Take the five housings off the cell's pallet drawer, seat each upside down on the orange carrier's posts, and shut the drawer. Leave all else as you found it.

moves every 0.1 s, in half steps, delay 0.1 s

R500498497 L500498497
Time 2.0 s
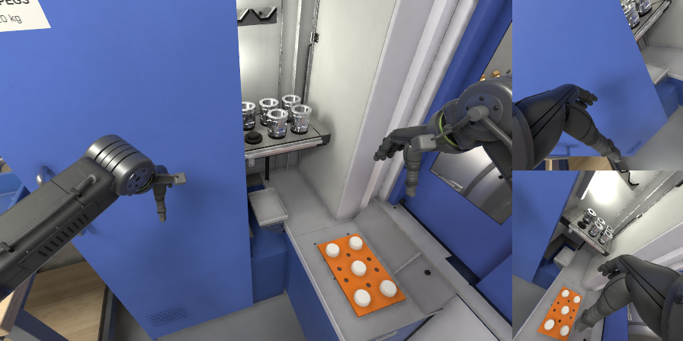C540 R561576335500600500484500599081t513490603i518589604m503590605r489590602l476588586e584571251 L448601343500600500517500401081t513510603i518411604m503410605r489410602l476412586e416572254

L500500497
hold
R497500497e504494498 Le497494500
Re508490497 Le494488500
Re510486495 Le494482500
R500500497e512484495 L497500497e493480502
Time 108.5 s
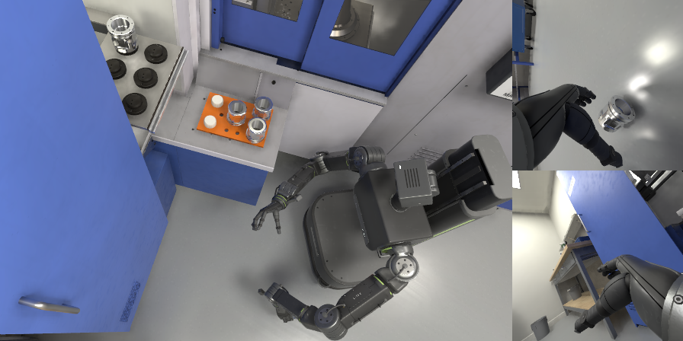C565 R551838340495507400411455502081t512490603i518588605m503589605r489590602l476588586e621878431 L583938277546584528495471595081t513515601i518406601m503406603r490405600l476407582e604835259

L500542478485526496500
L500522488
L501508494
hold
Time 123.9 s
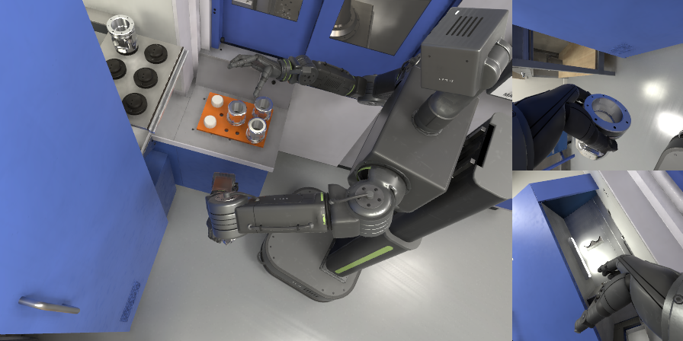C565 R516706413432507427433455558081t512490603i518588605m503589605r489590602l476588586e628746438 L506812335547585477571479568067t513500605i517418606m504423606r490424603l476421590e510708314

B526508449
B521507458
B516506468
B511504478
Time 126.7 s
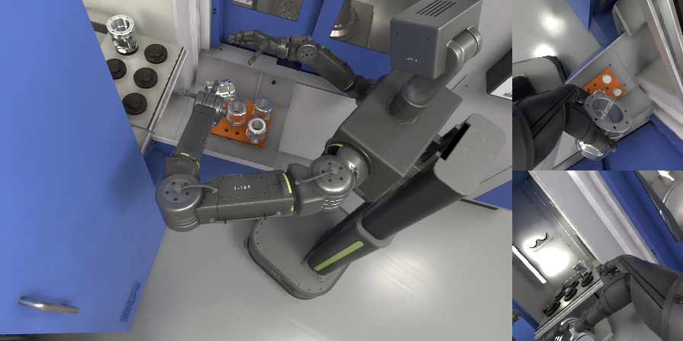C565 R514717445419511442441488580081t512490603i518588605m503589605r489590602l476588586e629748434 L497735420513525596501403525067t513500605i518418606m504423606r490424603l476421590e484684312

L515408571544462489500
L512432551532472491500i501521501
L508460528519484495500e499510518
L504480511
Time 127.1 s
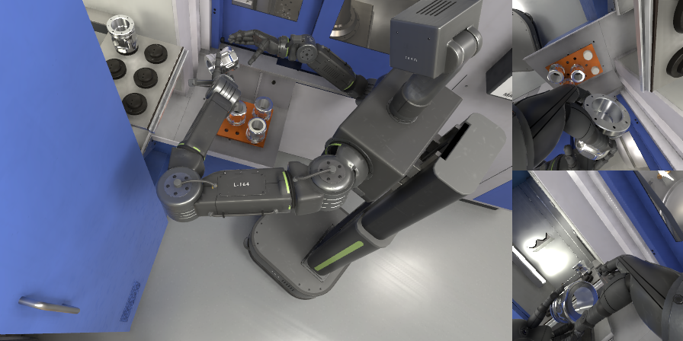C565 R514717445419511442441488580081t512490603i518588605m503589605r489590602l476588586e629748434 L498720432492501600492400501065t512498605i518420606m503422606r489423603l476421590e484687317

L504492503504498499500
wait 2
L502498498
hold
L504498499
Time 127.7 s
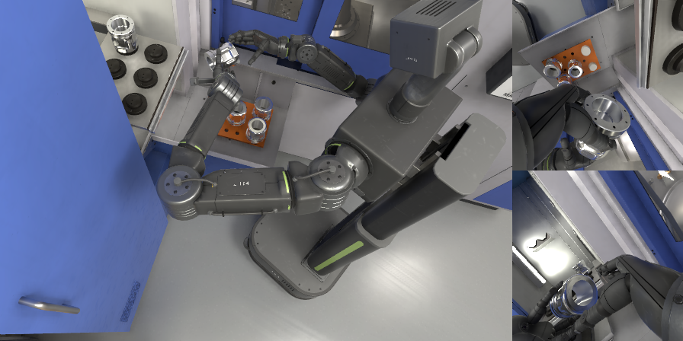C565 R514717445419511442441488580081t512490603i518588605m503589605r489590602l476588586e629748434 L498718433491499600491400498065t512498605i518419606m503422606r489423603l476421590e483688318

hold
L504498499
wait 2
R499496496
R493494491500502500500
R481492481500504502500
R472494473500504502500
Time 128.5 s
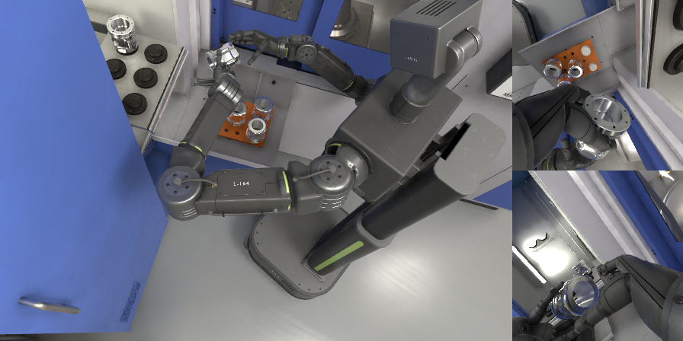C565 R513717445419511442441488580081t512490603i518588605m503589605r489590602l476588586e628748433 L498718433491499600491400498065t512498605i518419606m503422606r489423603l476421590e483688318

R463498468
R463500468500502500500e461504480
R470502475e471500493
R479500482e482496501
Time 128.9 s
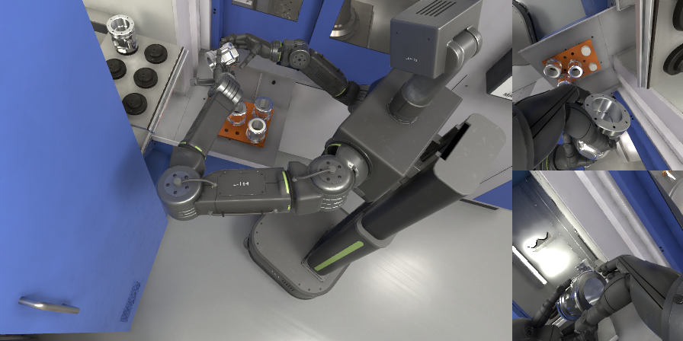C565 R507717440418510443443488581081t512490603i518588605m503589605r489590602l476588586e621750428 L498718432491499600491400498065t512498605i518419606m503422606r489423603l476421590e483688318

Re491496505
hold
hold
Rt501502501
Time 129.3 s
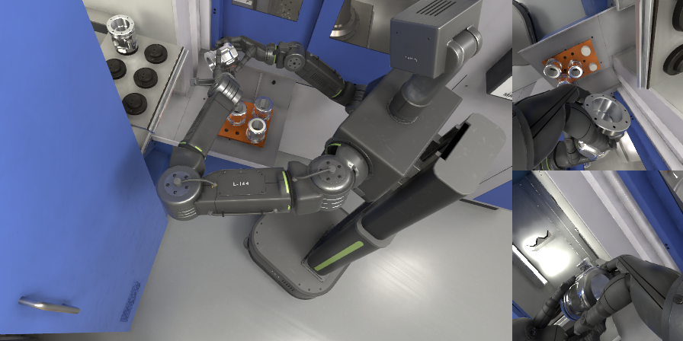C565 R504717438418510444443488581081t512488603i518588604m503589605r489590602l476588586e619750428 L498718432491499600491400498065t512498606i518419606m503422606r489423603l476421590e483688318

hold
Rm500497500r500498500l500498501
Rt500502501i499500500m500492500r500492500l500494503
Rm500488500r500489500l500492504
Rm500488500r500489500
Rm500488500r500489500l500494503
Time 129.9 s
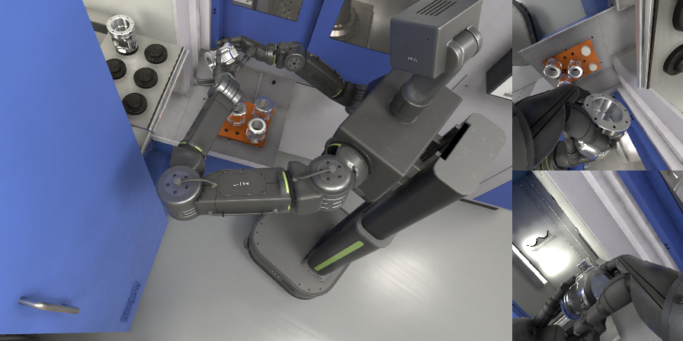C565 R504717438418510444443488581081t513488603i517589604m503580605r489580602l476581589e619750428 L498718432491499600491400498065t512498606i518419606m503422606r489423603l476421590e483688318

Rt500511503i500495502m500499500r500500499l500499500 Lt501458495i500523502m499517498r501509500
Rt500532505i500485504m500495500r500503500
Rt501550500i500476504m500489499
Rt502552497i499474503m500484498
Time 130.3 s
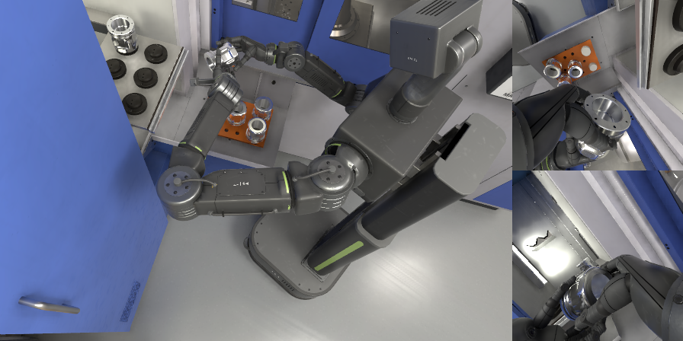C565 R504717438418510444443488581076t513494605i518586605m503579606r489578602l477577591e619750428 L498719432490499600491400498066t513498606i518418606m503422606r490423603l476421590e483688318

R500500498i498473503m500483498
Rt502544496i498471503m501482498
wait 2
Lt499479500i500513502m499509500r500504500
Lt501500500i500501500m500501500r500501500
Lt500501500i500499500m500499500r500499500l500499500
Lt500501500i500499500m500499500r500498500l501500500
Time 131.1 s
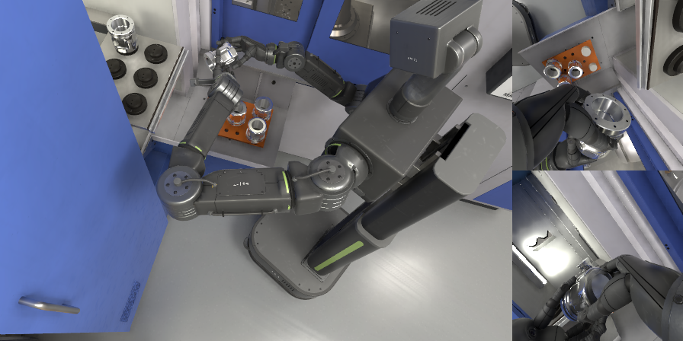C565 R504717438418510444443488581070t513499605i519586605m503578606r489579602l477577591e619750428 L498719432490499600491400498068t514499605i518417606m504421606r490422603l476421590e483688318

Lt499501500i500499500m499499500r500498500l500499500
L504498501t500501500m499499500r500498500l500497499
L504498501t499510497i500495497m499489498r500489499l499491495
Lt499515495i500491494m500485496r500486497l500488493
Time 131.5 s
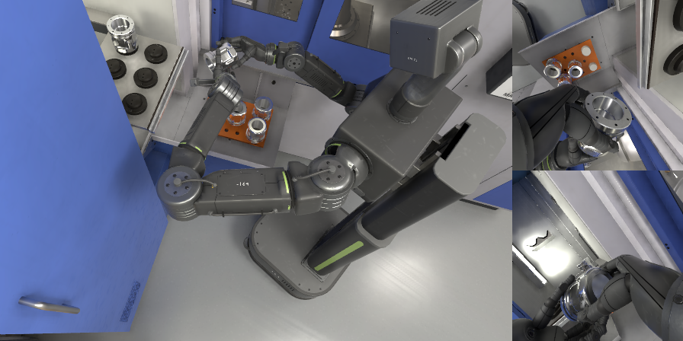C565 R504717438418510444443488581070t513499605i518586605m503578606r489579602l477577591e619750428 L498719432491499600491400498075t514502605i518411604m503417606r490419603l476419589e484688318

Lt499512496i500490493m500488497
Li500493493m500496498l500493495
Lt500501499i500495494r500498499
Rt507543496i496472502m502482497 Li500500501m500501500
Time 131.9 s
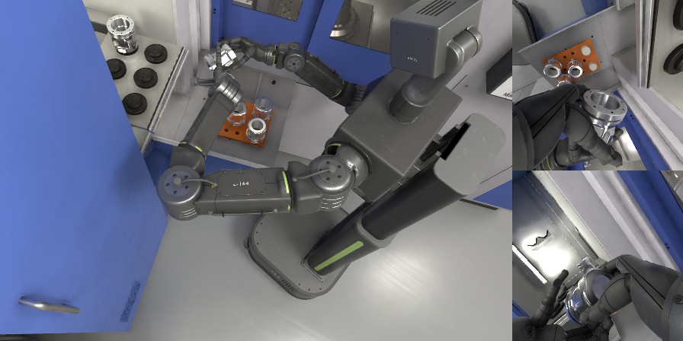C565 R504717438418511444443488581069t509500605i519584606m502578606r489579602l477578591e619750428 L498718433491498600491400498081t513515601i518401597m503405603r490406600l477408583e483688318

R508496503 L503500494i500504504l499499499
R515494508 L504498485i500506506
R528496517t508542496i497473502 L505498470500500502500i500505504
R542498527504498499500 L505498454i500504502
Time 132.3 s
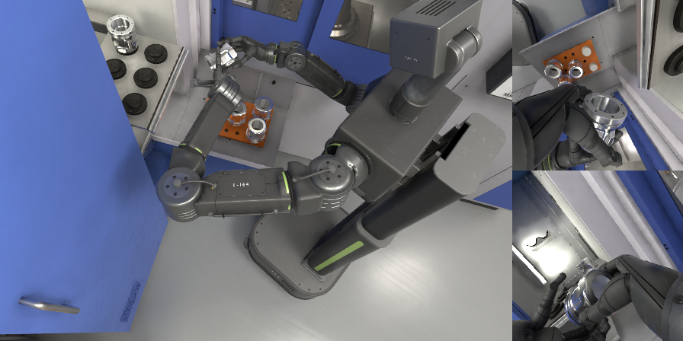C565 R505717439418511444443488581069t511500605i518584606m501578606r489579602l477578591e619750429 L498718431491499600491400498081t513515601i518403600m503405603r490405599l477410584e484688317

R540512527513494492500 L492494450494504509500i500503501l500498499
R523532522525486484500t505543496m503484498 L472488461488510522500
R500556510536480475500 L446482481480516535500l500498498
R481574503547476469500 L420476504474522547500i500499500l500498499
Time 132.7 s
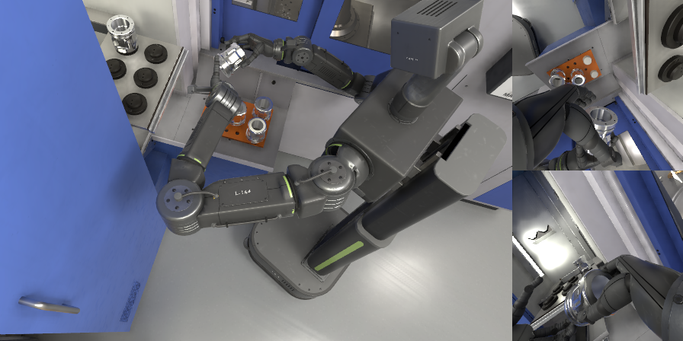C565 R510721442422521441438484577069t513499605i518584606m501577606r489579602l477578590e627747437 L496717423494502600499400502081t513515600i518407602m503405603r490405599l477409583e484686310

R470584497554474466500e490468553 L406472517469524556500e493442531
R466586495556472464500e459450564 L401468523468526560500e493444543
R465586490557470462500 L401466525468526562500e496450552
R465586490559470461500 L401466525466526561500
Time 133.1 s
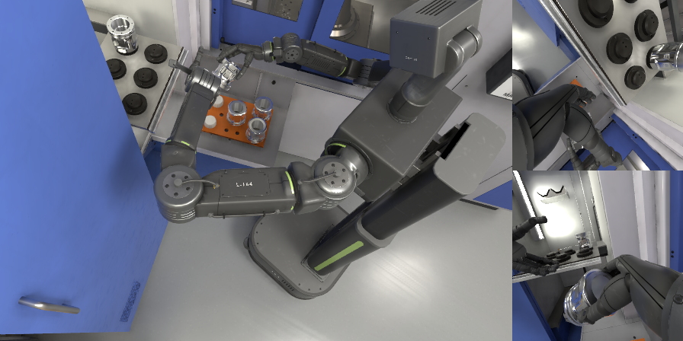C565 R505737442439555442423477559069t513499605i517584606m501577606r489579602l477578590e624739449 L479714426506520598533407517081t513515600i518406602m503405603r490405599l477407582e483676313

R465588488559472463500 L403466525466526561500
R463588488559472463500t503543497i497473502m504484498 L403466525466526561500
R464588486559472463500 L403466525468524562500
R464588484559472463500 L403468525468524562500
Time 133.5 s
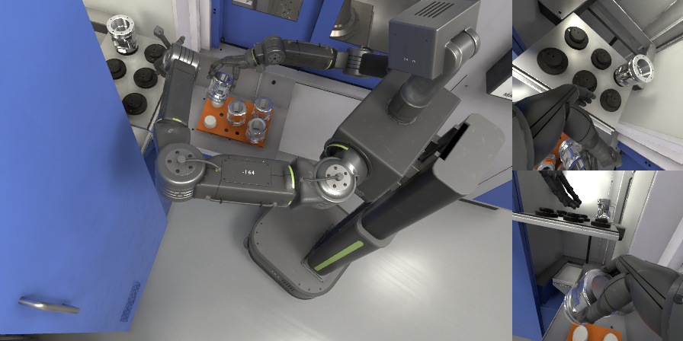C565 R499755440465584458409480536069t514499605i517584606m502577606r489579602l477578590e613733455 L461709431510543590568431525081t513515600i518406602m503405603r490405599l477407582e483669322

R464588484556472464500 L405468527468524562500
R464588484556472464500 L405468527468526562500e510474566
R470586487549476469500t501544496i498474502 L406470528468524560500e512480567
R478578488538482478500 L411468526468524560500
